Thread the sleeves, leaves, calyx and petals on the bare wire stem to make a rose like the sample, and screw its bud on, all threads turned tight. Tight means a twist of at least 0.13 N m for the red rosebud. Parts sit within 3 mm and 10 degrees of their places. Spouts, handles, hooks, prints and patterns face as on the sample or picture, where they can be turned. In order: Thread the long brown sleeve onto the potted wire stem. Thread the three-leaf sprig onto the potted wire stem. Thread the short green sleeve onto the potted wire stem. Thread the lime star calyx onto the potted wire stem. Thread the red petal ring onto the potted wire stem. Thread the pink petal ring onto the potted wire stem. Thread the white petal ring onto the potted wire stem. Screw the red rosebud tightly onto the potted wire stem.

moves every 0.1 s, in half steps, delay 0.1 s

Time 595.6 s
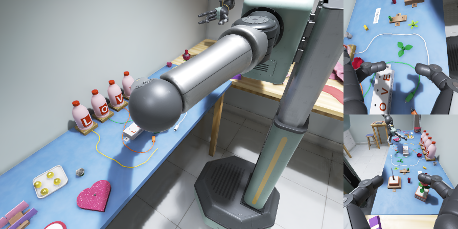C541 R560594574446526420417499556060t500460637i523602629m500538639r477603629e634541570 L484639439521565573580531449047t500533629i523404635m500469631r477397629e490556324

L491468440523494469500
L493470438523494469500
L494470435523496469500
L493472432523498469500
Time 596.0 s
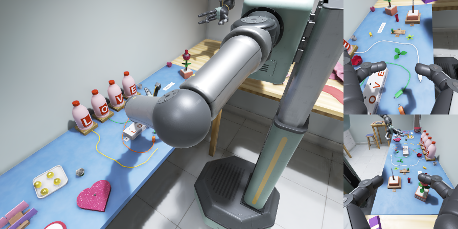C541 R560594574446526420417499556060t500460637i523602629m500538639r477603629e634541570 L482632426530545584588521458047t500533629i523404635m500469631r477397629e502556314

L493472430521498468500
L493474430521498470500
L495476429519500470500
L496482441517500477500e511508493
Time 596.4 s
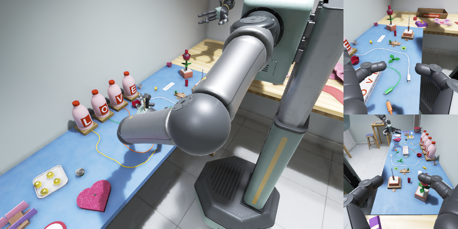C541 R560594574446526420417499556060t500460637i523602629m500538639r477603629e634541570 L481626411536524590592507462047t500533629i523404635m500469631r477397629e509555310

L496488460511500485500
L499492480
L502498493501502498500
hold
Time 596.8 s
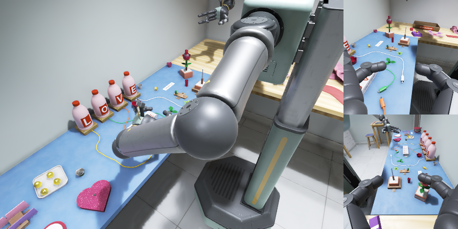C541 R560594574446526420417499556060t500460637i523602629m500538639r477603629e634541570 L480624403538514591592501462047t500533629i523404635m500469631r477397629e511556308

hold
hold
hold
R496506484502498500500t500504495m500497495
R490512476506498499500t500507492m500493492
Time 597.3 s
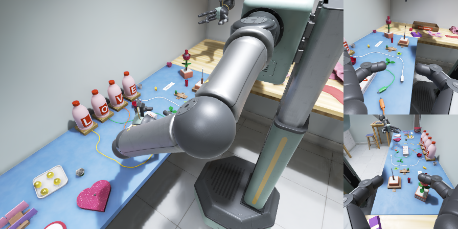C541 R560594574446526420417499556060t500460637i523602629m500538639r477603629e634541570 L480624403539514591592501461047t500533629i523404635m500469631r477397629e511556309

R483518467510500499500t500510493m500491493
R471528450518500498500t500509495m500490496
R458536430524498498500m500497499
R447540419528498497500t500504499m500497499
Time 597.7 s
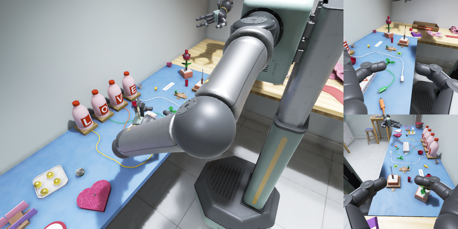C541 R556598568447531421416497555045t500468630i523602629m500530632r477603629e645551567 L480624403539514591592501461047t500533629i523404635m500469631r477397629e511556309

R444546415528498497500t500500502
R446546417528496497500t500496504m500497499
R448548416530494497500t500502501m500497500
R448548416532494494500e462484514
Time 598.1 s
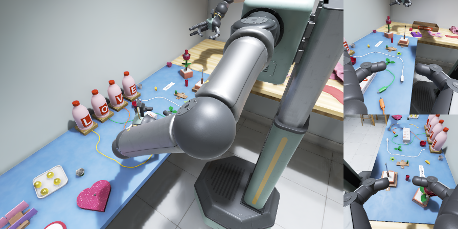C541 R544609549451549428414488550037t500471629i523602629m500526630r477603629e648552566 L480624403539514591592501461047t500533629i523404635m500469631r477397629e510556309

R448548416532492494500
R448548416532492494500
R450552416532492494500
R450550418532490494500e396478520
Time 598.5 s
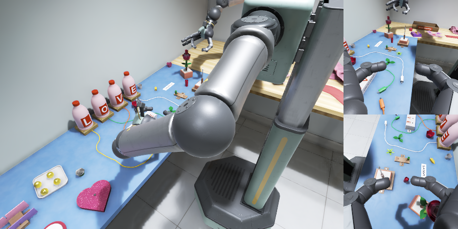C541 R532621531458567439411482542032t500474629i523602629m500524630r477603629e637549570 L480624403539514591592501461047t500533629i523404635m500469631r477397629e510555309

R450552416531488492500e372474516
R450552418531490492500e359478505
R450552418531490492500
R451552420531488490500
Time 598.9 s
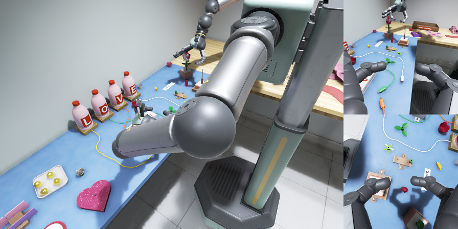C541 R521632514466582453407479530032t500474629i523602629m500524631r477603629e611545573 L480624403539514591592501461047t500533629i523404635m500469631r477397629e511556309

R451552422529488491500
R451554421529488491500
R451554422528488489500e340502423
R453558419526488489500e346504403
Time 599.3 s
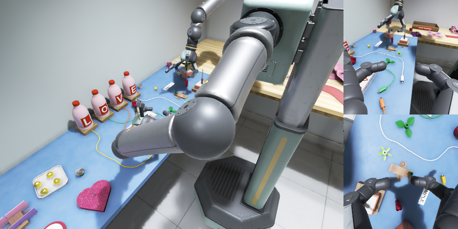C541 R510645497476592470403481517032t500474629i523602629m500524631r477603629e576544565 L480624403539514591592501461047t500533629i523404635m500469631r477397629e511556309

R453560421526488489500
R454562425524488490500
R457562428522488490500
R461564434520490491500
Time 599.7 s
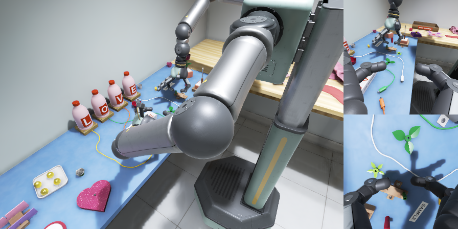C541 R499658480487598487401488504032t500474629i523602629m500524631r477603629e546548542 L480624403539514591592500461047t500533629i523404635m500469631r477397629e510555309

R467562444516492492500
R481550466513494495500e467548426
R492532484508496498500e486542460
R500514494e496524484
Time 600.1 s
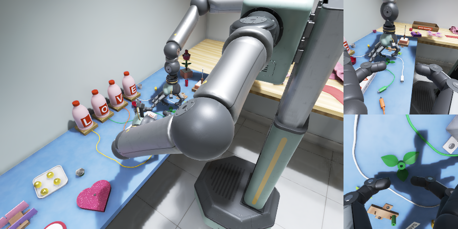C541 R491671469494600499400494497032t500474629i523602629m500524631r477603629e533558520 L480624403539514591592501461047t500533629i523404635m500469631r477397629e511556309

R502502501e496504491
R502500501500500500500e499500496
hold
hold
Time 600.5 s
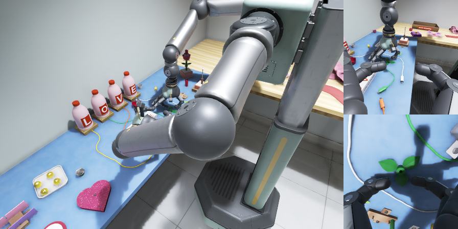C541 R491673468495600500400495496032t500474629i523602629m500524631r477603629e532560518 L480624403539514591592501461047t500533629i523404635m500469631r477397629e511556309

R500504502500500502500
R499512502
R500518502
R502518500e504522499
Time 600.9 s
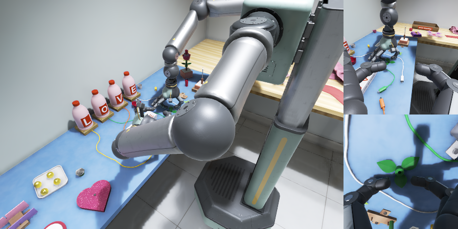C541 R490675468494600500400494496032t500474629i523602629m500524631r477603629e532562518 L480624403539514591592501461047t500533629i523404635m500469631r477397629e511556309

R502510500
hold
R502500501500500502500
hold
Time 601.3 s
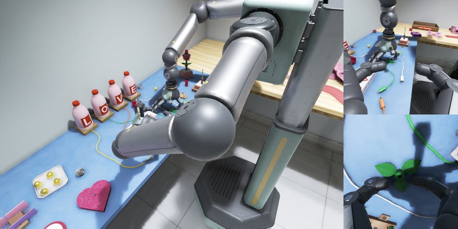C541 R490677468494600500400494496031t500475629i523602629m500524631r477603629e533564517 L480624403539514591592501461047t500533629i523404635m500469631r477397629e511556309

hold
Rm500498500
Rt500503500m500495500
hold
Rt500504500m500495500
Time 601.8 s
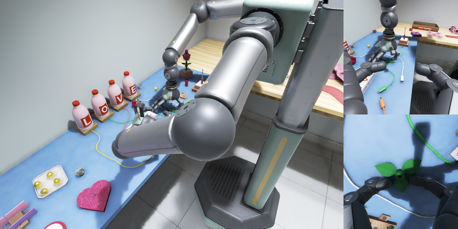C541 R490677468494600500400494496028t500475628i523602629m500521631r477603629e533564518 L480624403539514591592501461047t500533629i523404635m500469631r477397629e511556309

Rm500495500
Rt500503501m500495500
Rt500503501m500495500
Rt500503500m500495500
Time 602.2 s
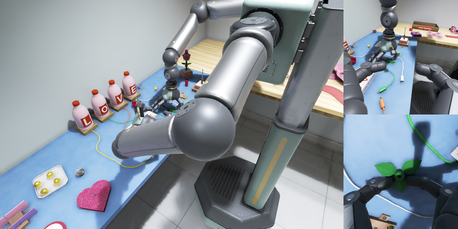C541 R490677468494600500400494496019t500479629i523602629m500516631r477603629e533564518 L480624403539514591592501461047t500533629i523404635m500469631r477397629e511556309

Rt500504500m500495500
Rt500504500m500495500
Rt500504500m500495500
Rt500499500m500499500
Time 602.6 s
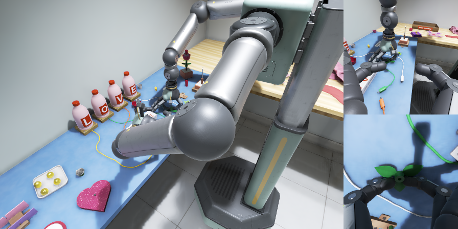C541 R490677468494600500400494496011t500482629i523602629m500511631r477603629e533564518 L480624403539514591592501461047t500533629i523404635m500469631r477397629e511556309

Rt500501499i500499501m500497498r500499501
Rt500502498i500496504m500496497r500494505
Ri500494505
R502492501t500503499i500494505m500495498r500494505
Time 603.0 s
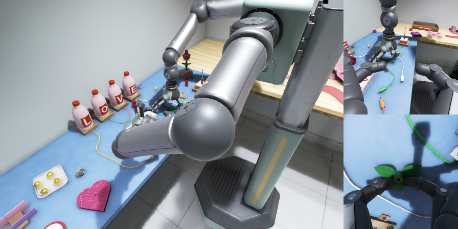C541 R490677468494600500400494496009t500482628i523602630m500509630r477601630e533564518 L480624403539514591592501461047t500533629i523404635m500469631r477397629e511556309

R502484501i500494505r500494505
R502478500t500503499i500494505r500494505
R502480500t500504499m500495498r500494504
Ri500498502m500494497r500497502
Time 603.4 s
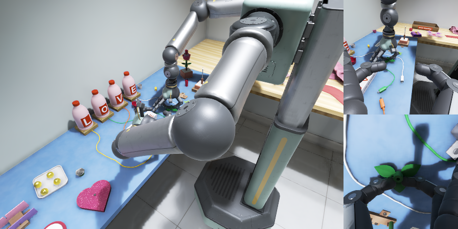C541 R490674468494600500400494496008t500483628i523594637m500508630r477594637e533563518 L480624403539514591592501461047t500533629i523404635m500469631r477397629e511556309

Rt500505498i500498501m500493496r500498501
R502498501i500498501m500492496r500495503
hold
R502494501i500501499r500494504
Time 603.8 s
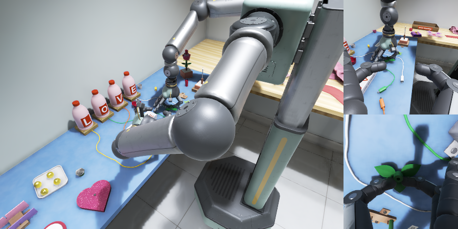C541 R490673468494600500400494496007t500483628i523588640m500508630r477590639e533562519 L480624403539514591592501461047t500533629i523404635m500469631r477397629e511556309

R502482501t500505498r500495503
R505466503500498500500
R511442510502498500500
R518422516504498499500e505448519
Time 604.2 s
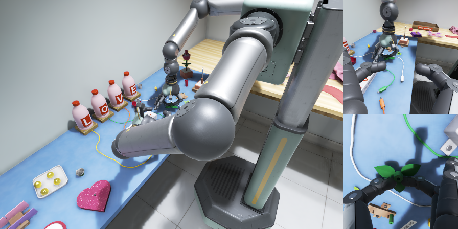C541 R491668469494600501400494495007t500484629i523585643m500508631r477583643e533560520 L480624403539514591592501461047t500533629i523404635m500469631r477397629e511556309

R525412525504498499500e511436528
R533412533504496499500e520434538
R542418543504496499500e528440547
R548424550503496497500e532448546
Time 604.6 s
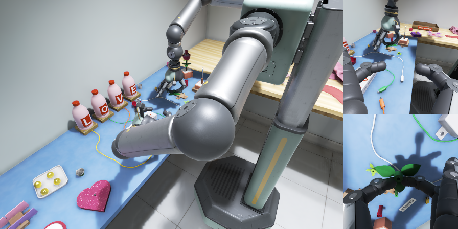C541 R495652474494600503400494493007t500484629i523585643m500508631r477583643e536547527 L480624403539514591592501461047t500533629i523404635m500469631r477397629e511556309

R553434557505496497500e540448552
R559446562e544442545
R564456564506498499500e551436545
R567464568506496499500e555450548
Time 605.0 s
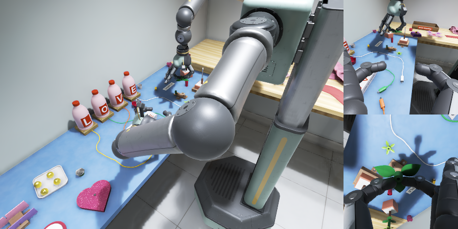C541 R506638485495600506401495491007t500484629i523585643m500508631r477583643e545535538 L480624403539514591592500461047t500533629i523404635m500469631r477397629e511556309

R568476572505496497500e559472553
R569486576503496497500e563486552
R569496576503498497500e567492553
R568502574504498499500
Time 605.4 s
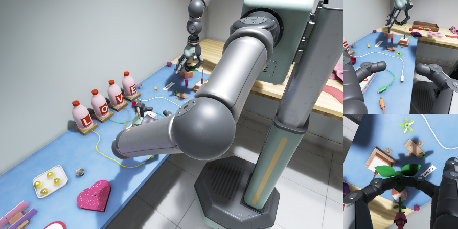C541 R522632503496600509401497487007t500484629i523585643m500508631r477583643e559527550 L480624403539514591592501461047t500533629i523404635m500469631r477397629e511556309

R567506570504496499500
R561510561504498499500
R547510548504498499500
R531508531
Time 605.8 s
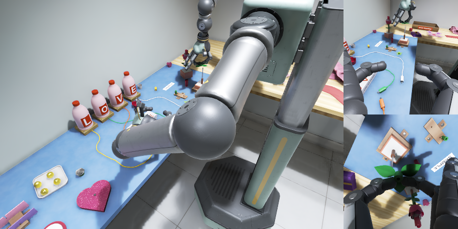C541 R536634517496599511401498486007t500484629i523585643m500508631r477583643e574528561 L480624403539514591592501461047t500533629i523404635m500469631r477397629e511556309

R516504515
R505502505
hold
hold
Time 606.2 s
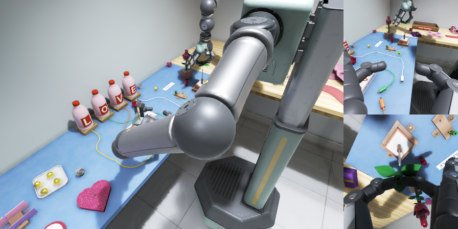C541 R538635520497599512401498485007t500484629i523585643m500508631r477583643e579529563 L480624403539514591592501461047t500533629i523404635m500469631r477397629e511556309

R503502495498500499500
R501504489
R499504488496500499500e488500493
R499504488496500499500
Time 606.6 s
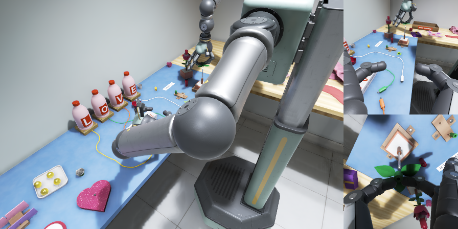C541 R538636519497599511401499485007t500484629i523585643m500508631r477583643e578530563 L480624403539514591592501461047t500533629i523404635m500469631r477397629e511556309

R502504493
R503504497
R504502501
hold
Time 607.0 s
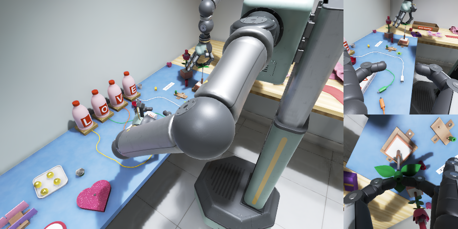C541 R538637517498600509401499485007t500484629i523585643m500508631r477583643e577530563 L480624403539514591592501461047t500533629i523404635m500469631r477397629e510556309

hold
hold
R502502500i500504497m500491495r500499500
R504504499
R504504499
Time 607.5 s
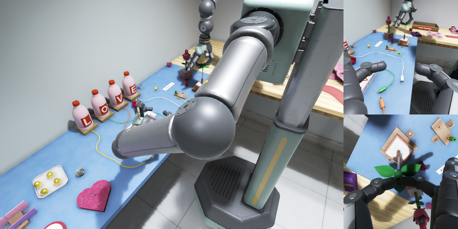C541 R538637517498600509401499485007t500484629i523584643m500508631r477582644e577530563 L480624403539514591592501461047t500533629i523404635m500469631r477397629e510556309

R502502501r500497501
R502502501
R502504501r500496501
R502506501
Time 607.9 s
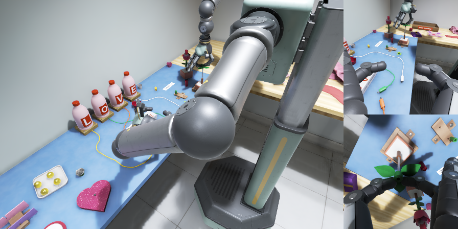C541 R538638517498600509401499485007t500484629i523584643m500508631r477579644e577531563 L480624403539514591592501461047t500533629i523404635m500469631r477397629e510556309

R502506501
R502506500
R502508500
R504510501
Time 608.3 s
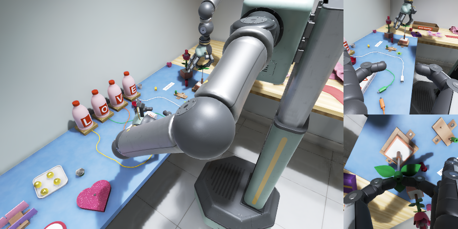C541 R538640517498600509401499485007t500484629i523584643m500508631r477577645e576532563 L480624403539514591592501461047t500533629i523404635m500469631r477397629e510556309

R504510501
hold
hold
hold
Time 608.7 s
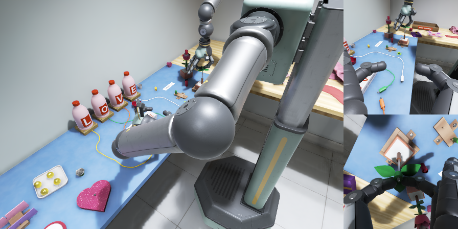C541 R538641517498600509401499485007t500484629i523584643m500508631r477577645e576533563 L480624403539514591592501461047t500533629i523404635m500469631r477397629e510556309

R502516500
R502536500
R502554500
R502560501e483536498
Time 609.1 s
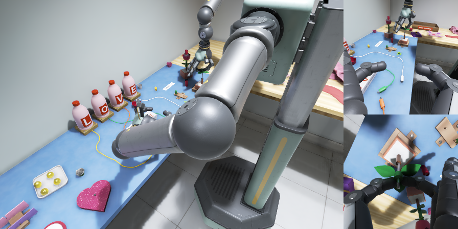C541 R538647517498600509401499485007t500484629i523584643m500508631r477577645e575536563 L480624403539514591592501461047t500533629i523404635m500469631r477397629e510556309

R504548501
R502528500
R502512500
hold
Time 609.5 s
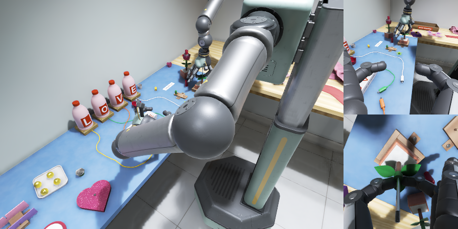C541 R538656517498600509401500485007t500484629i523584643m500508631r477577645e572543562 L480624403539514591592501461047t500533629i523404635m500469631r477397629e510556309

hold
hold
Rt500503499i500503498m500495497
Rt500500501i500501500m500499500
Rt500499500m500501500
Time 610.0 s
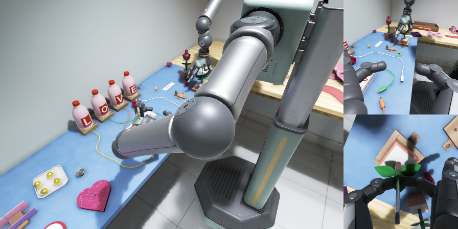C541 R538656517498600509401499485007t500484629i523584643m500508631r477577645e572543562 L480624403539514591592501461047t500533629i523404635m500469631r477397629e510556309

R502496500500498500500
R502482500500500500500t500498500m500502500
R502462501m500502500r500502499
R504434501t500495500i500504497m500506500r500506497
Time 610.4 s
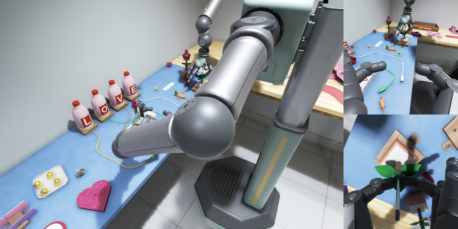C541 R538654517498600509401500485009t500482629i523584643m500509631r477577645e572542562 L480624403539514591592501461047t500533629i523404635m500469631r477397629e510556309

R504412501t500492500i500511493m500511499r500515492
R502402500498504500500t500490501m500513500r500515492e533432502
R498410499495508503500t500493501i500511492m500510500r500516490e540440502
R485438498491512506500t500497500i500509493
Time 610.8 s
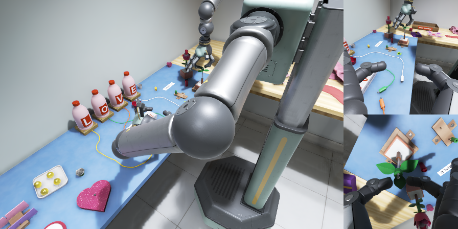C541 R538637517497600509401499486024t500476629i523592638m500518631r477589639e578531563 L480624403539514591592501461047t500533629i523404635m500469631r477397629e510556309

R467468494488514509500t500500499i500508494r500508494
R454502491484518510500t500501499r500506496
R448524488481524513500
R450536488479526514500i500502498r500502498
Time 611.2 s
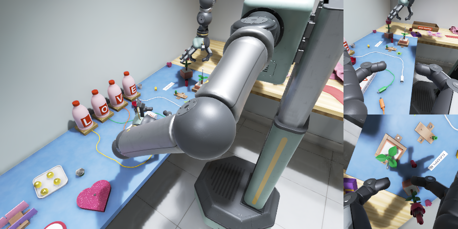C541 R532629516492600502400493495033t500473629i523601631m500524631r477599632e583528564 L480624403539514591592501461047t500533629i523404635m500469631r477397629e510556309

R453540487477526514500
R456542488474526513500
R458544490474524513500i500503497
R460544489476524512500e511548510
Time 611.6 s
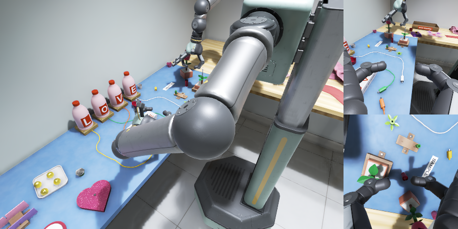C541 R520638512482597486403484519032t500474629i523600631m500524631r477602629e584539567 L480624403539514591592501461047t500533629i523404635m500469631r477397629e511556309

R462544489474524511500e510544508
R462546489473524509500e510552506 Le500504502
R462550489473524509500e507558502
R462552489471524509500
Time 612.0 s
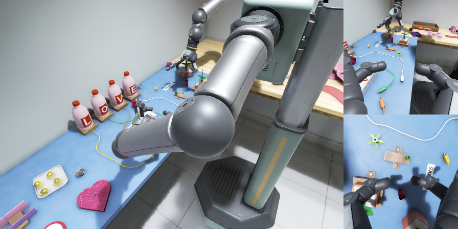C541 R510648510471592473409483539032t500474629i523601631m500524631r477602629e586549569 L480624403539514591592500461047t500533629i523404635m500469631r477397629e510556309

R462552489471522507500
R466556488472520505500
R467554486474518504500
R476546485479514505500
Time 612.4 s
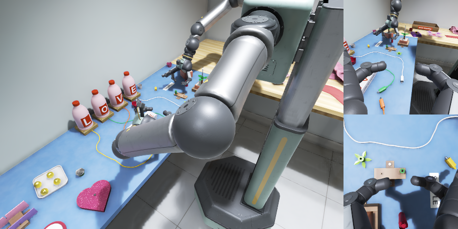C541 R502660507462583460418489556032t500474629i523601631m500524631r477602629e587562568 L480624403539514591592500461047t500533629i523404635m500469631r477397629e510556309

R485532489486510503500
R495516495494506501500
hold
hold
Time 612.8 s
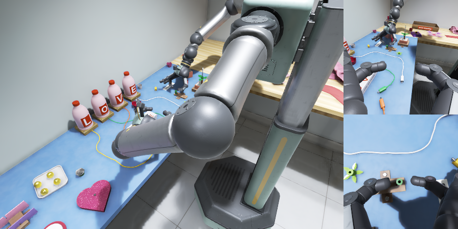C541 R497667504457578454423495563032t500474629i523601631m500524631r477602629e586570567 L480624403539514591592501461047t500533629i523404635m500469631r477397629e510556309

R504506501498500500500t500502501i500502498m500498500
R504514499t500505501m500495500e493504498
R504516499t500502500i500501499m500496499r500499501
R502516500i500502498m500499500r500501500
